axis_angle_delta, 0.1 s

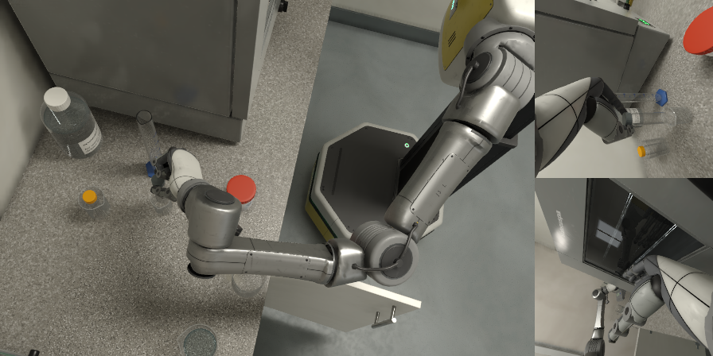R 417 37 728, -21 97 10, 97 22 -14, 104, tips 9 -10 133, 25 112 135, 7 113 135, -11 113 131. L 669 524 570, 67 7 -73, -16 99 -5, 11, tips 15 -31 134, 17 -69 136, 7 -48 68, -11 -47 60. Camera 459 842 1455, 0 -39 -92, -97 -22 10

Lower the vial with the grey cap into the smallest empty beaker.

right position: -0.1 0.0 0.0; rotation: 0.46 -0.80 0.38 0.1
left position: 1.2 -0.4 0.1; rotation: 0.30 -0.84 0.46 0.4; gripper: 0.0; thumb: 0.1 -1.1 -0.3; index: 0.1 1.1 -0.3; middle: 0.0 0.0 0.0; ring: 0.0 0.0 0.0
